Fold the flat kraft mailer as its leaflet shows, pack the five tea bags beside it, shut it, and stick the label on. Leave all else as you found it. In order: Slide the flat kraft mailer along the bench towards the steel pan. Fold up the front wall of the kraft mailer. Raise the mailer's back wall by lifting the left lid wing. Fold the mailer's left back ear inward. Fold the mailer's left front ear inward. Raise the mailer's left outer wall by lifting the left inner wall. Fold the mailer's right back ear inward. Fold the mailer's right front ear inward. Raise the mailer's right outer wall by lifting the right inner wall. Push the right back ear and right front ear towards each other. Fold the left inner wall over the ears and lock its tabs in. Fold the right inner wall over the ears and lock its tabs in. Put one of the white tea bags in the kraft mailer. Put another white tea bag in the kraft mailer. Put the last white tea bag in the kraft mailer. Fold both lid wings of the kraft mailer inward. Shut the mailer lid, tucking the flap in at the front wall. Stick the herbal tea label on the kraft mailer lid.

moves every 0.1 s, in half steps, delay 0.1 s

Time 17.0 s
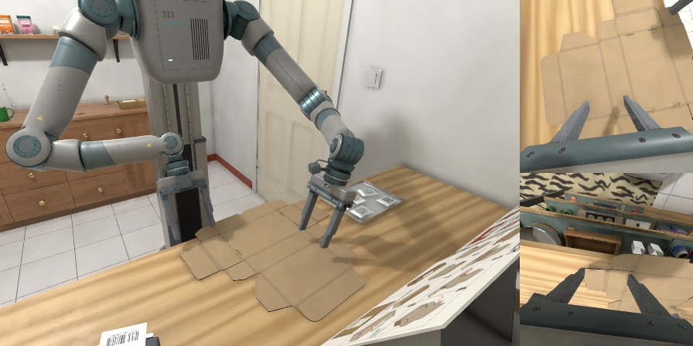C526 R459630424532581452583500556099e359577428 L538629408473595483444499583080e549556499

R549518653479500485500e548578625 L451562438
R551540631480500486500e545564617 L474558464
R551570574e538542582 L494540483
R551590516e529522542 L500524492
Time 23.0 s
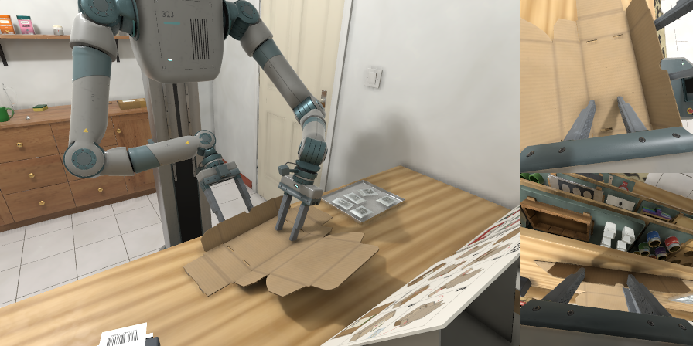C526 R488627433545571446577500564099e382582432 L523637425476595480435500576052e551567521

R542510451
R533518457
R528520466e514496491
R518516476e507498496
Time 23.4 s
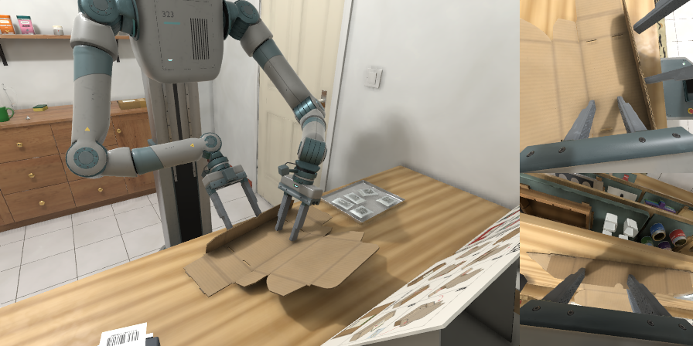C526 R494628426546571446577500564099e386581430 L523637425476595479435500576052e551567521

R510506484
R504476493
R501446496
R510436487
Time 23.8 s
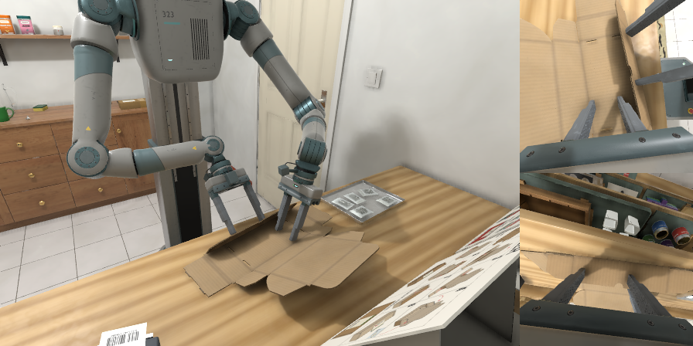C526 R495627425546571446576500564099e387580429 L523637425476595479435500576052e551568521

R518450476e517488483
R528494463
R533536457
R529572464
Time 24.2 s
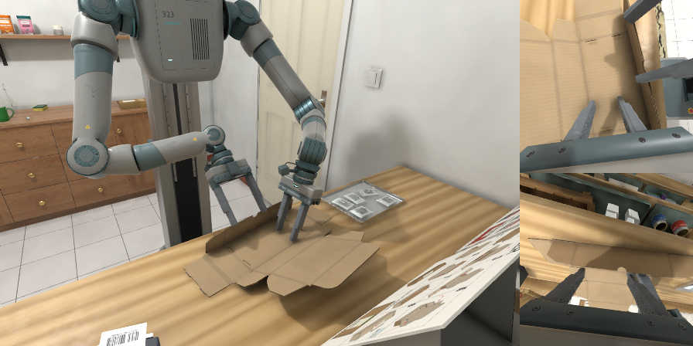C526 R498621421546570446577500564099e390579426 L523637425476595479435500576052e551567521

R522588474e503510517
R513586484
R507574490
R503550494
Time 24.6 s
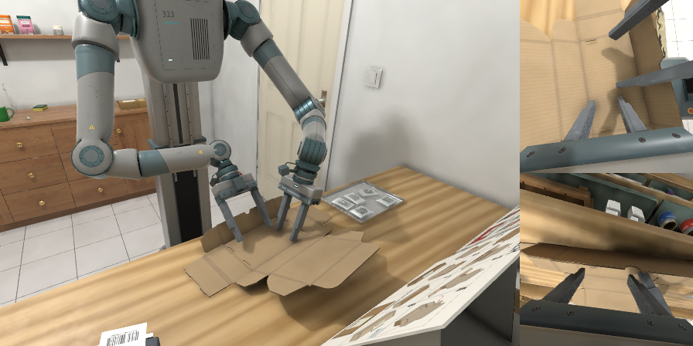C526 R501633417545570445577500564099e391580429 L523637425476595479436500576052e551567521

hold
hold
hold
hold
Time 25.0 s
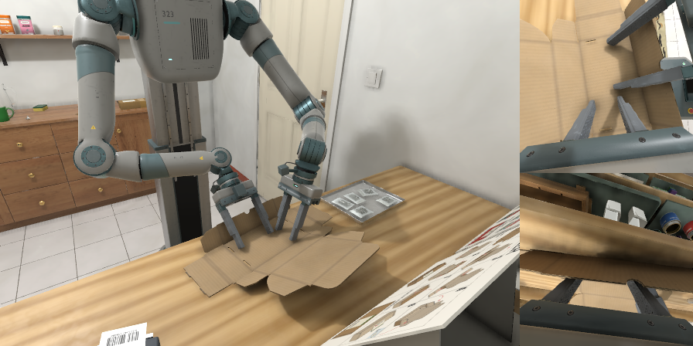C526 R502635417546569444577500564099e391580429 L523637426476595479436500576052e551567521

hold
L518476507489492509460
L540438511473482519460
L571418513461474526466
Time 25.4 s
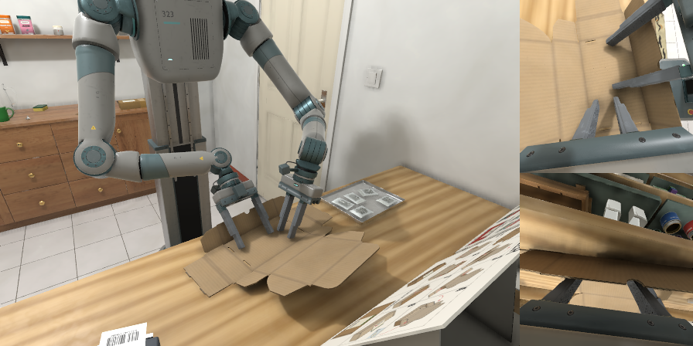C526 R502635417546569444577500564099e391580429 L525634427474593474433501574012e553568526

L592422517457472530500e549486651
L612446517455472532500
L626464517455472532500
L636478515454472530500
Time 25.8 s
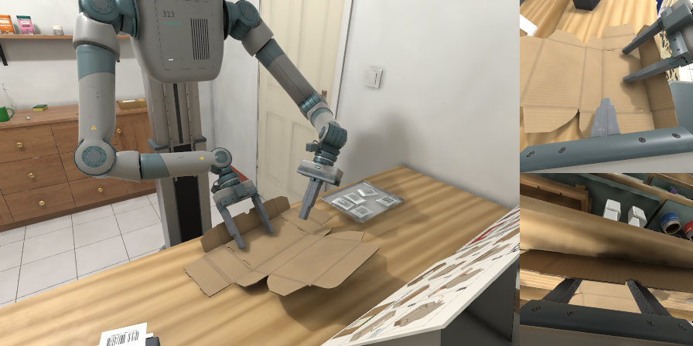C526 R502635417546569444577500564099e391581429 L540623430465578449422505562000e559566546

L640484514454470530500
L637498502454470530500
L630514487454468530500
L613540462455470529500
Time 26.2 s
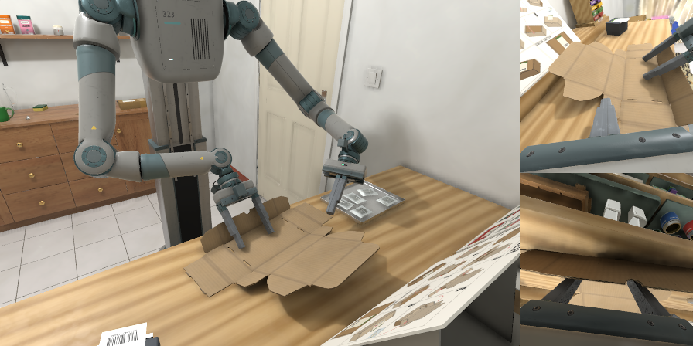C526 R502635417546569444577500564099e391580429 L561621431462556426412504548000e557569555

L593560442458470526500
L554562424468476522500
L519554412480484514500
L489538403490490507500
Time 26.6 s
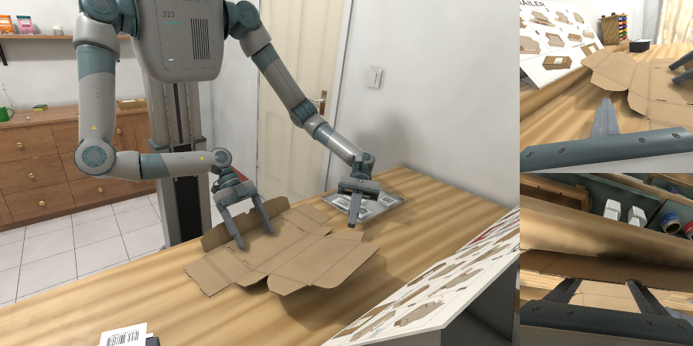C526 R502635417546569444577500564099e391580429 L573629422467535412406500535000e547575540

L473528401
L466522403
L463518406500500500500
L464488434492512503500
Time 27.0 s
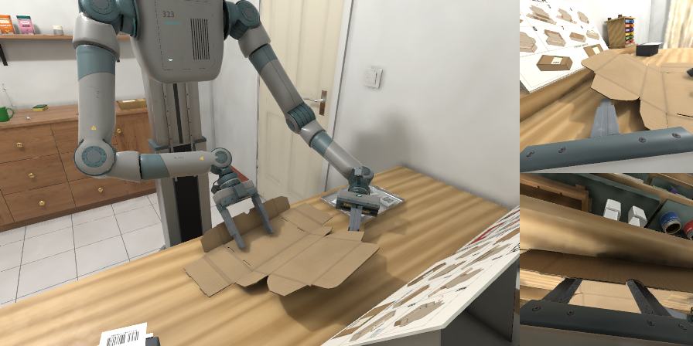C526 R502635417546569444577500564099e391581429 L567632407468532411406500534000e543575525

L464448474480528509500
L459416508483542506500
L447404526496550501500
L435408538513554490500
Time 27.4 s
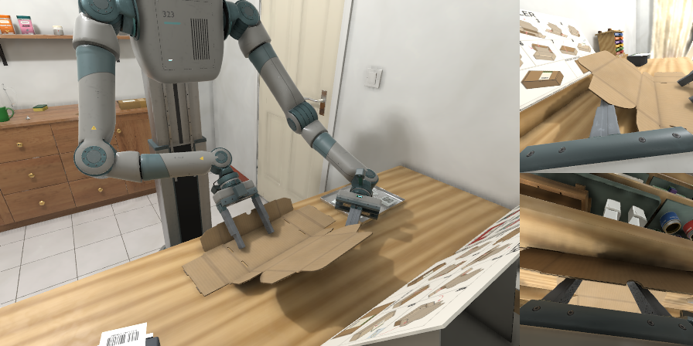C526 R502635417546569444577500564099e391580429 L561621406452524416413500550000e545572520

L424420546525556483500e566470570
L417436553532548476500e566470584
L413452563534536471500e562472600
L408468575531522471500e548482617
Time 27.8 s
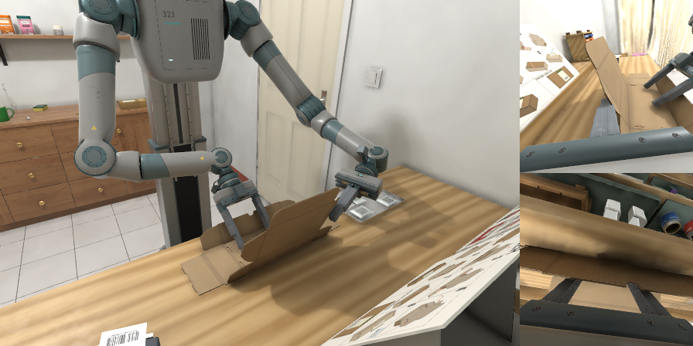C526 R502635417546569444577500564099e391581429 L549609414436543436429500570000e555567529

L402484586527512476500
L399502595518506484500
L397520598
L411534586
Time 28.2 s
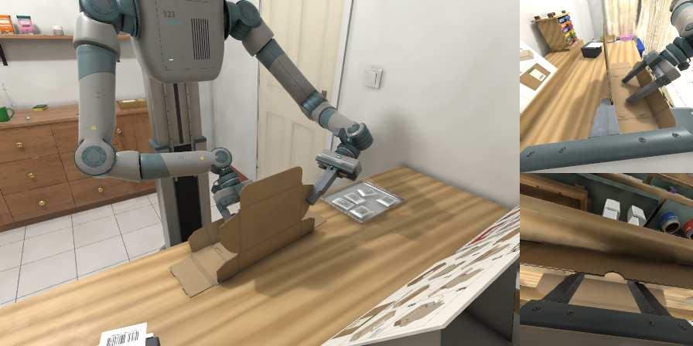C526 R502635417546569445577500564099e391580429 L534608429440557444432501573000e559566547

L429542567
L455538543
hold
L510504487
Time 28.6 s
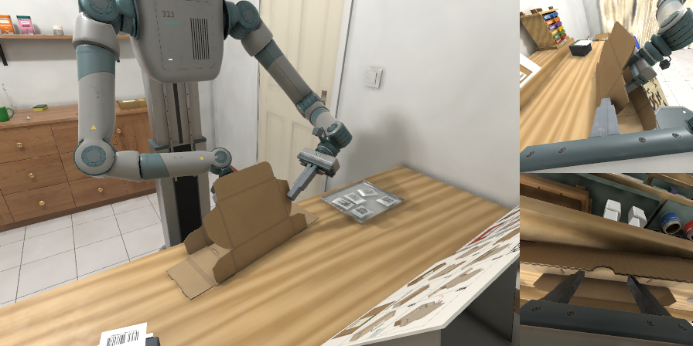C526 R502635417546569444577500564099e391580429 L525612438439557445433500574000e556569557

L543478450
L572464417
L589466400
L596480421
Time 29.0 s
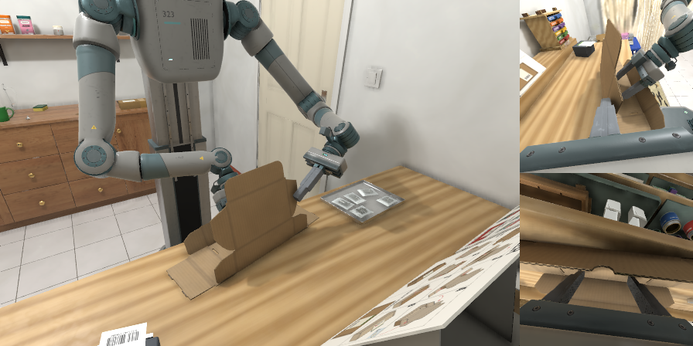C526 R502635417546569444577500564099e391580429 L533608429439557445433500574000e559566546

L597494466
L596506510
L595510534
L595514543
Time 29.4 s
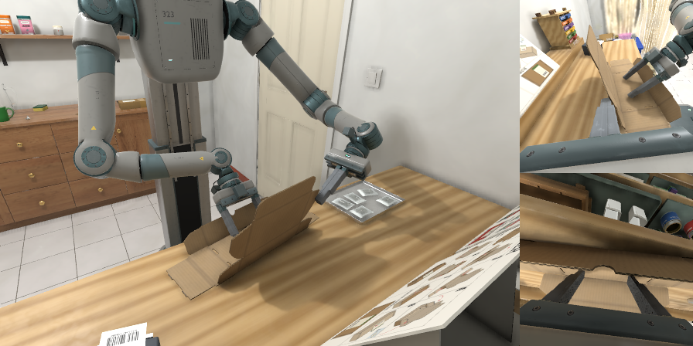C526 R502635417546569444577500564099e391580429 L548607427439557445433499574000e562563540

L597514544
L578514534
L548510519
hold
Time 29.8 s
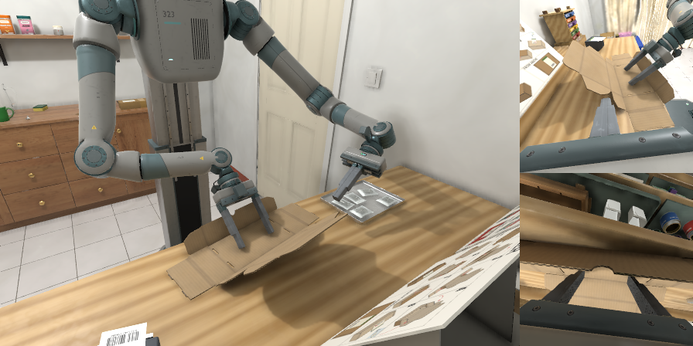C526 R502635417546569444577500564099e391580429 L561608433439557445433500574000e565560542

hold
L503504497
hold
R496518499504498504500 L501508496497504494500
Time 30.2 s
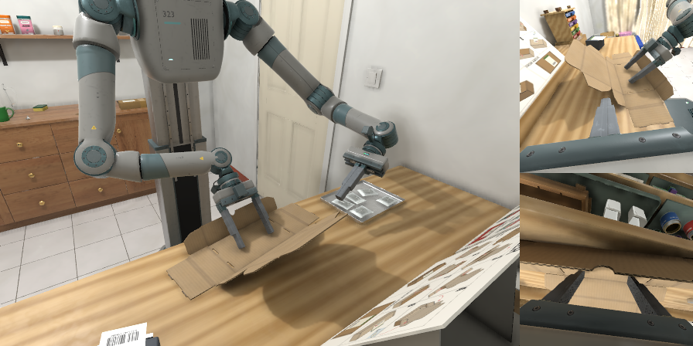C526 R502635417546569444577500564099e391580429 L562608434439557445433500574000e565560542

R493504496510494510500 L498518493486524478500
R483494492516488515500 L493528490471544458500
R456492482520490520500 L490536487462562444500
R436494474520492520500e453466448 L487538487457568438500
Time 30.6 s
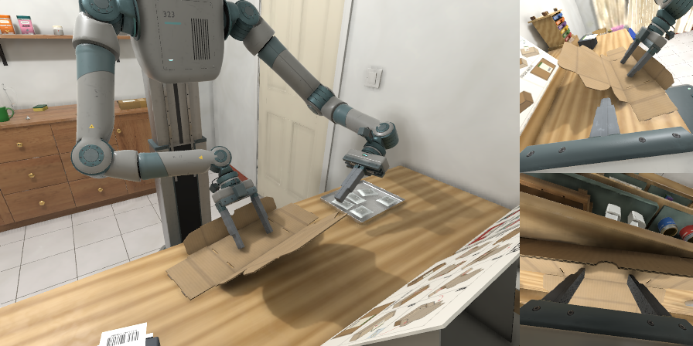C526 R500635416544575451574501567099e389578425 L561611433439561449449520584000e565560540

R443506481517496514500e457474464 L486538489455572434500
R462518485511498511500 L487538490454572436500
R483528492 L489538489455572434500
R496530496 L490542490455572434500
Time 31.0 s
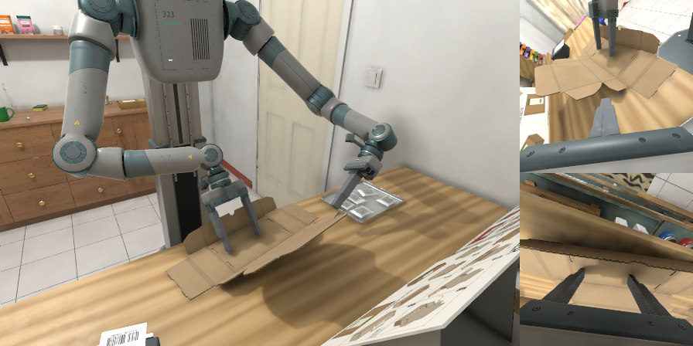C526 R492636414540581457573500568099e385574420 L559617432444570456497552585000e564560536

R499526496 L489540489455572434500
L486544486457570438500
L478554479465556450500
L470566471475540465500e486518509
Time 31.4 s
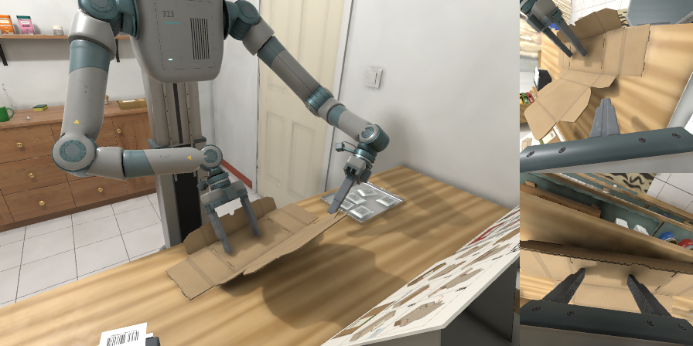C526 R492636414540581457573500569099e385574420 L557621431452577457542563566000e563560536

L460578464486522480500
L451576467
L442542491
L432500515
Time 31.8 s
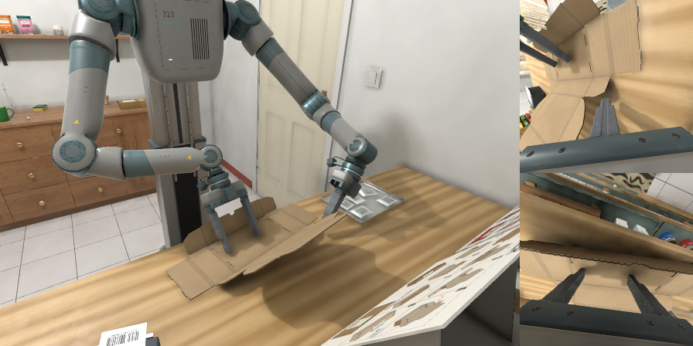C526 R492636414540581457573500569099e385575420 L548633426455578457557562553000e558565533

L423468528
L411456525
L402462500
L405476472
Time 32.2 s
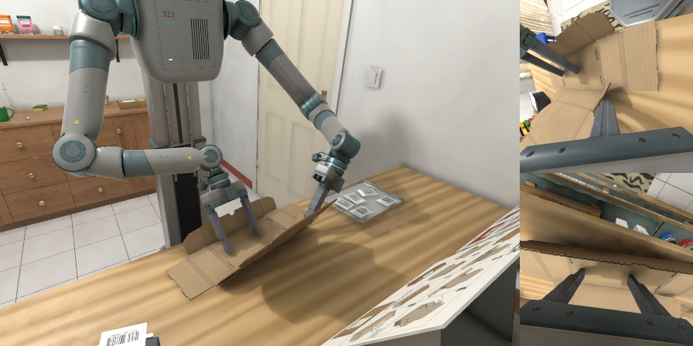C526 R492636414540581457573500569099e385574420 L535627430456579457557562554000e558567541

L421502440
L442522424
L468526435
L488516469500500500500
